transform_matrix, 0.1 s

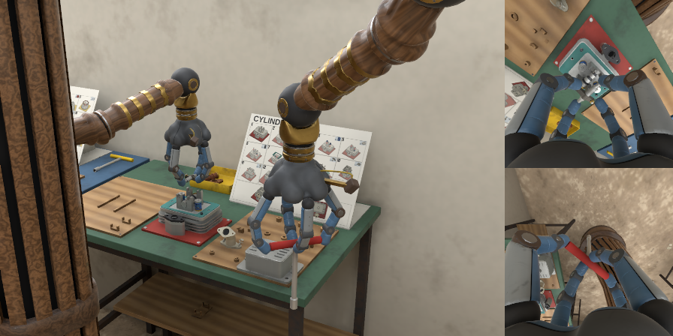R 314 -352 239, 0 0 -100, -91 42 0, 103, tips 0 -61 178, 14 0 178, 0 61 178, -13 0 178. L 484 257 148, 0 0 -100, -94 -34 0, 57, tips 0 38 179, 30 -1 176, -1 -39 178, -31 0 176. Base. Camera -441 -1088 807, 61 70 -36, 75 -66 0
right matrix: -0.421 -0.907 -0.003 0.314 -0.907 0.421 0.002 -0.352 0.000 0.003 -1.000 0.239; gripper: 0.103; thumb: 0.000 -0.061 0.178; index: 0.014 0.000 0.178; middle: 0.000 0.061 0.178; ring: -0.013 0.000 0.178
left matrix: 0.337 -0.942 0.004 0.484 -0.942 -0.337 -0.004 0.257 0.006 -0.002 -1.000 0.148; gripper: 0.057; thumb: 0.000 0.038 0.179; index: 0.030 -0.001 0.176; middle: -0.001 -0.039 0.178; ring: -0.031 0.000 0.176
base: 0.000 0.000 0.000

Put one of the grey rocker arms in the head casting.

right matrix: -0.421 -0.907 -0.004 0.314 -0.907 0.421 0.001 -0.352 0.000 0.004 -1.000 0.239; gripper: 0.088; thumb: -0.001 -0.031 0.169; index: -0.020 0.000 0.152; middle: 0.001 0.020 0.164; ring: 0.020 0.000 0.153
left matrix: 0.337 -0.941 -0.004 0.474 -0.941 -0.337 0.000 0.273 -0.001 0.004 -1.000 0.133; gripper: 0.043; thumb: 0.000 0.032 0.176; index: 0.029 -0.002 0.176; middle: 0.000 -0.030 0.175; ring: -0.030 0.000 0.176
